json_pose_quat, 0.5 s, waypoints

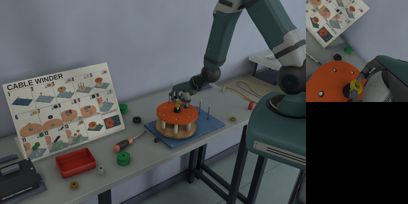R 488 -101 138, 9 -2 -100, 96 -26 9, 12, tips 17 28 106, 17 66 108, 7 45 65. Base. Camera 41 937 787, 42 -76 -49, -86 -50 3
{"arm": {"position": [0.488, -0.101, 0.138], "rotation": [0.036, 0.794, 0.606, 0.028], "gripper": 0.012, "thumb": [0.017, 0.028, 0.106], "index": [0.017, 0.066, 0.108], "middle": [0.007, 0.045, 0.065]}, "base": [0.000, 0.000, 0.000]}

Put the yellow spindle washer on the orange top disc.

{"arm": {"position": [0.496, -0.109, 0.136], "rotation": [0.039, 0.797, 0.602, 0.031], "gripper": 0.000, "thumb": [0.018, 0.030, 0.105], "index": [0.018, 0.062, 0.106]}}
